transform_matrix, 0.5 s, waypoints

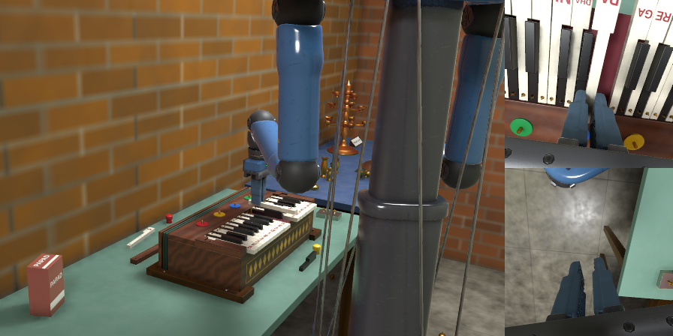R 404 -159 186, 0 0 -100, 24 97 0, 15. L 327 270 160, 0 0 -100, -85 52 0, 10. Base. Camera -1197 371 677, 96 -5 -27, -4 -100 4
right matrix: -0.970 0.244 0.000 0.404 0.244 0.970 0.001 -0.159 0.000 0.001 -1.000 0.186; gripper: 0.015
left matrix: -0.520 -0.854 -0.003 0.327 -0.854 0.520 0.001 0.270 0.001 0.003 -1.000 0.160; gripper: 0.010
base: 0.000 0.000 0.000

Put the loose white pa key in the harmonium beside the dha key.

right matrix: -0.970 0.244 0.000 0.405 0.244 0.970 0.000 -0.159 0.000 0.000 -1.000 0.186
left matrix: -0.520 -0.854 0.003 0.327 -0.854 0.520 -0.006 0.271 0.004 -0.005 -1.000 0.141; gripper: 0.000
